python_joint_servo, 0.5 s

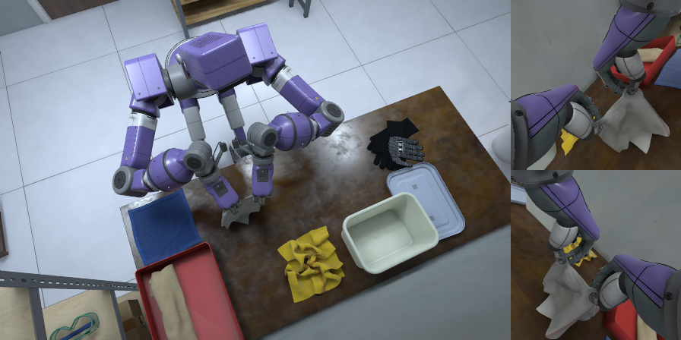R joints 107 32 -49 121 52 -101 49, 529 -55 158, 9 1 -100, 95 31 9, 0, tips 16 42 122, 24 57 125, 6 57 125, -10 43 56. L joints 113 32 -57 120 54 -97 54, 530 40 158, 9 -1 -100, -95 31 -9, 0, tips 16 -43 122, 23 -58 124, 6 -55 124, -10 -43 56. Torso joints 267. Base. Camera 817 -68 1200, -33 11 -94, 33 95 0
right.servo_j([1.869, 0.551, -0.860, 2.109, 0.906, -1.770, 0.859])
right.gripper.move(0.000)
right.move_thumb(0.016, 0.042, 0.122)
right.move_index(0.024, 0.057, 0.125)
right.move_middle(0.006, 0.057, 0.125)
right.move_ring(-0.010, 0.043, 0.056)
left.servo_j([1.973, 0.565, -0.995, 2.091, 0.944, -1.697, 0.949])
left.gripper.move(0.000)
left.move_thumb(0.016, -0.043, 0.122)
left.move_index(0.023, -0.058, 0.124)
left.move_middle(0.006, -0.055, 0.124)
left.move_ring(-0.010, -0.043, 0.056)
torso.move(0.267)
base.move(0.000, 0.000, 0.000)

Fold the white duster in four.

right.servo_j([1.973, 0.523, -0.826, 1.988, 0.895, -1.745, 0.755])
right.move_thumb(0.016, 0.050, 0.119)
right.move_index(0.023, 0.053, 0.123)
right.move_middle(0.006, 0.053, 0.122)
left.servo_j([2.077, 0.503, -0.971, 1.958, 0.922, -1.688, 0.859])
left.move_thumb(0.017, -0.049, 0.120)
left.move_index(0.022, -0.053, 0.123)
left.move_middle(0.005, -0.052, 0.122)
